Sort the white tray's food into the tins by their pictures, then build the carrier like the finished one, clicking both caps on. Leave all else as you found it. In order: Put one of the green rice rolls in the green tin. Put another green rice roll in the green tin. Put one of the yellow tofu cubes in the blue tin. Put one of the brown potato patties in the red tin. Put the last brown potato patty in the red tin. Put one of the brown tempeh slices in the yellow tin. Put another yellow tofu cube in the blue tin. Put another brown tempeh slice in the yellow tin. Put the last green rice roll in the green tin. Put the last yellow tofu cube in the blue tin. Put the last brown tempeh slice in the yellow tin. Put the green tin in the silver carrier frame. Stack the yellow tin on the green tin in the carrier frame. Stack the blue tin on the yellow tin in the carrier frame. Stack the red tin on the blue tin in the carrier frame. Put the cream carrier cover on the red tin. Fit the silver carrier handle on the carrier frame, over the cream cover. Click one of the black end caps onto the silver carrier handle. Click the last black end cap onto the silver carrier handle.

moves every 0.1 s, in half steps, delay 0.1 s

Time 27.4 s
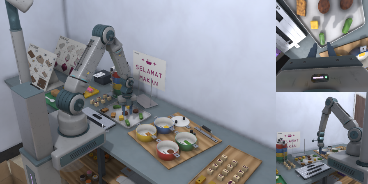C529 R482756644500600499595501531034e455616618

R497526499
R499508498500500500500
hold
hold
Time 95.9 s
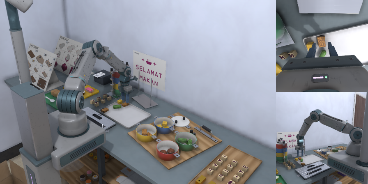C529 R478765702500600500562500421040e434649651

R500528500
hold
hold
hold
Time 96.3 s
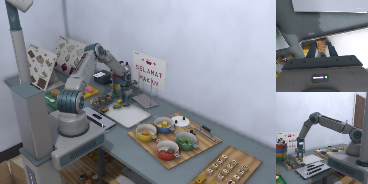C529 R478772702500600500562500421040e436653653

hold
R502500499500500500491
hold
hold
hold
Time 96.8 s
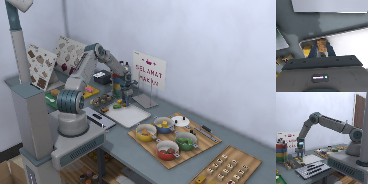C529 R478772702500600500562500421031e436653653

hold
hold
hold
R500500500500500500497
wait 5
R499474498
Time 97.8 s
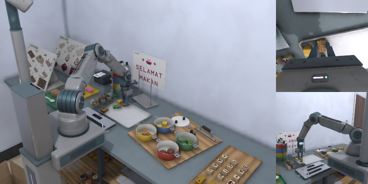C529 R478772702500600500562500421029e436653653

R500444496500498500500
R505420482500494500500
R511416462500490500500e490430469
R521426437500482500500e501424460
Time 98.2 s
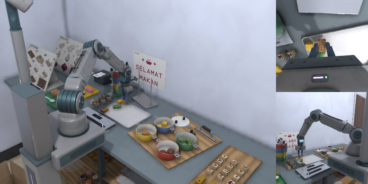C529 R478762701500600500564500423029e435645650

R528446414500476500500
R532464399498472501500
R534478394498472501500
R534490394499472498500
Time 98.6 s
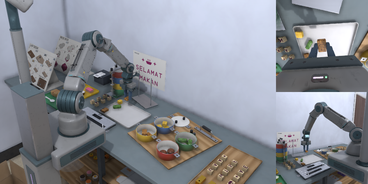C529 R484749683500600501575500434029e438629640

R536496393499472498500
R536498393498470501500
R536500393498470501500
R533500392500472500500
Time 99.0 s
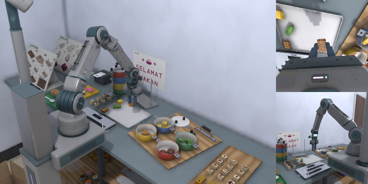C529 R491748660500600500588500452029e447620628

R533500392500472500500
R535500391498472501500
R536500393498472501500
R534502394500472500500
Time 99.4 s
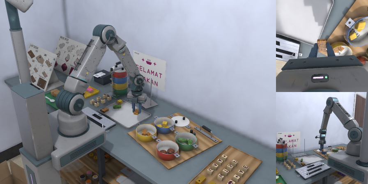C529 R499748637500600500596500472029e457615615

R533506392499472498500e541492441
R532512399499476498500e539498446
R529518411500480500500
R522526434498488501500
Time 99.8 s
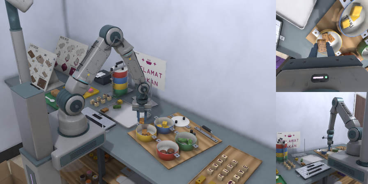C529 R506749614501600500600499492029e467612601

R514528458498494501500
R505518482
hold
hold
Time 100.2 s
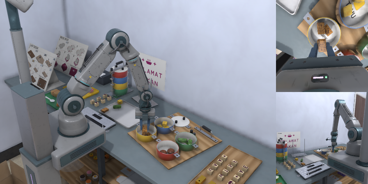C529 R509754604500600500600500499029e474615596

hold
hold
R500500500
hold
hold
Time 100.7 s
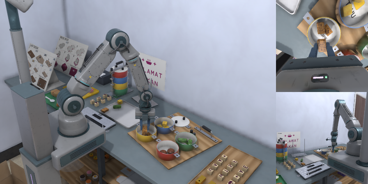C529 R509754604500600500600500498029e474615596

R497518499
R497536499500502500500
R497552499
R500556500
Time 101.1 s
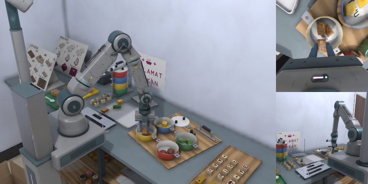C529 R509759604500600500600500498029e476618596

R500550500
R500538500
R500520500
hold
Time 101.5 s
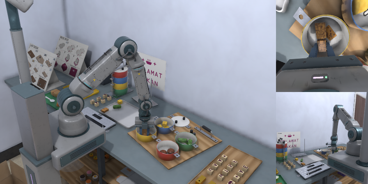C529 R509769604500600500600500498029e483626598

hold
hold
R500500500500500500505
hold
hold
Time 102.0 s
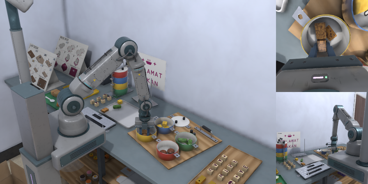C529 R509769604500600500600500498034e484626598

hold
R500486500
R500460500
R496436506
R490418516500502500500
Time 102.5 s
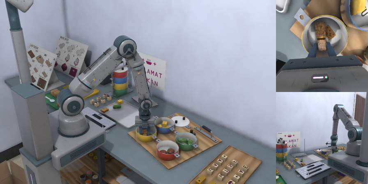C529 R509766604500600500600500498034e481623597

R481424535500512500500
R467450562500524500500
R459476579500532500500
R457488584500534500500e445496561
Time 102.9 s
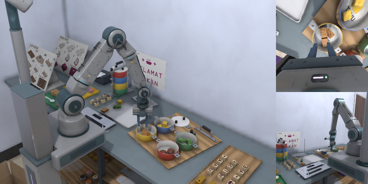C529 R505751611500600500599500488034e468613600

R460494580500536500500e448502559
R459498579501538502500e451506556
R459500579501538502500
R459500579500536500500
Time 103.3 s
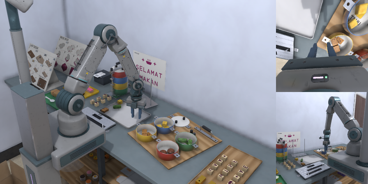C529 R496749629500600500593500462034e457613613

R459500579500536500500
R459500579502538499500
R459500579502538499500
R459500577500536500500
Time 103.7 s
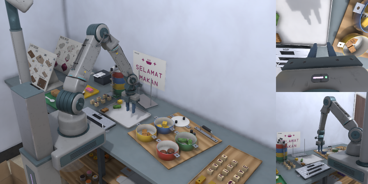C529 R487749646500600500578500438034e446616624

R459500579500536500500
R459500579501538502500
R461502578501538502500
R461504578500536500500
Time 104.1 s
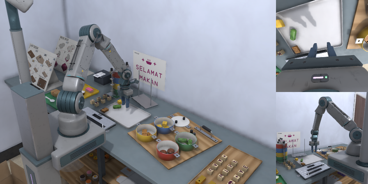C529 R477749665500600500555500416034e432622635

R459508579502536499500e446536541
R460512576502538499500
R461522573500534500500
R464532570500530500500
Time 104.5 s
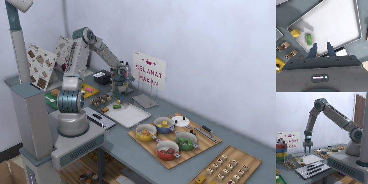C529 R470751680500600500533500406034e423628641

R471540556500522500500
R481542535503512501500
R492532517503506501500
R500514504
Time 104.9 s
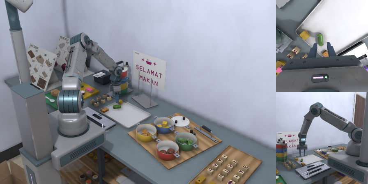C529 R463759692500600500517500401034e418638648

hold
R500500500
hold
hold
hold
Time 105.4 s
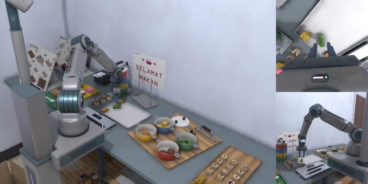C529 R463761693500600500516500401034e419640649

hold
R502520499500496500500
R502540499500494500500
R502548499
R500544500500498500500
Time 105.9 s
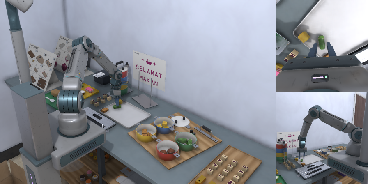C529 R464767693500600500518500402034e420642650

R500526500
hold
hold
hold
R500500500500500500492
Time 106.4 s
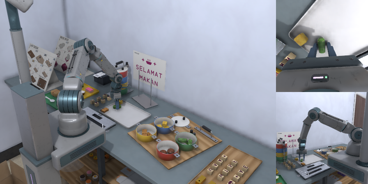C529 R464771693500600500519500402034e422646652

hold
hold
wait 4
R500500500500500500497
hold
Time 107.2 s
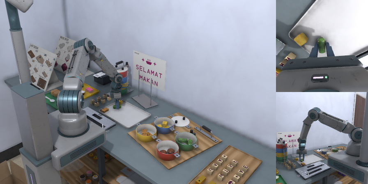C529 R464771693500600500519500402026e422646652

hold
hold
hold
R500474500
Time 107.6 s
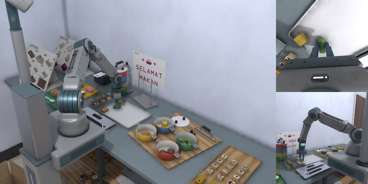C529 R464771693500600500519500402023e422646652

R501446497
R511424486
R524418471500496500500e496442469
R544428453500494500500
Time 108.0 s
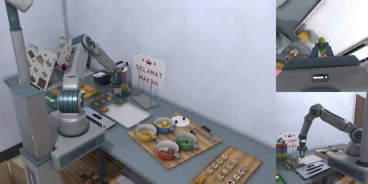C529 R465759691500600501519500402023e420639649

R561446436498492501500
R573466424498490501500
R576478421500488500500
R573488420499488498500
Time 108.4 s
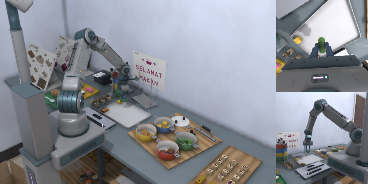C529 R478749677500600500526500403023e427628641

R573494420499490498500
R577498420500490500500
R577500420498488501500e558494473
R576500421498488501500e556496474
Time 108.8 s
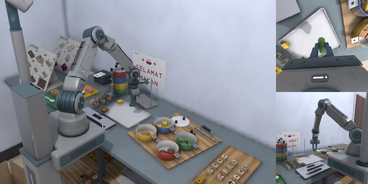C529 R495747659500600500534500406023e440623634

R573500420500488500500e559496470
R575498419500490500500
R576500418500490500500
R576500421499488498500
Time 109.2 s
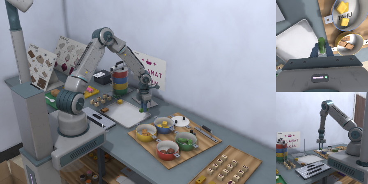C529 R511747642500600500542500409023e453623627

R576500421499488498500
R576498421500490500500
R575498419500490500500
R575500419500488500500
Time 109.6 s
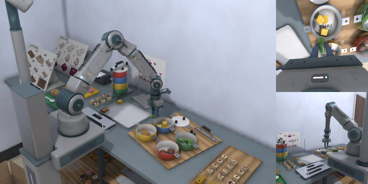C529 R527747625500600500550500413023e466624619

R575500419500488500500e553520462
R575500419499488498500
R576500421499488498500
R575502419500490500500
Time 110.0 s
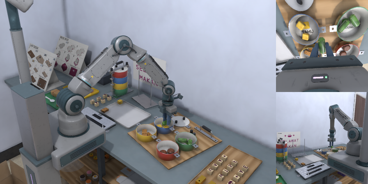C529 R543747607500600500558500418023e478627609

R573506420500490500500
R569512426500492500500
R562516434499494498500
R546522452
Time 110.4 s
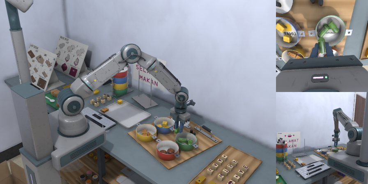C529 R559749590500600500563500422023e489634599

R528526469
R512518488
R503506496500500500500
hold
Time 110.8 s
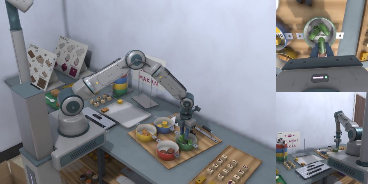C529 R564754584500600500564500423023e495641594

R500498500
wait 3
R498518501
R498536501
R500552500
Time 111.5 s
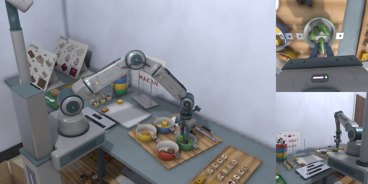C529 R564755584500600500564500423023e496641594

R502558499e518540505
R500552500e514538507
R501538502
R500520500
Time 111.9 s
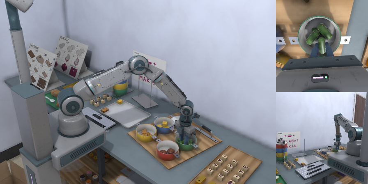C529 R564766585500600500564500423023e499649595

hold
hold
hold
hold
R500500500500500500505
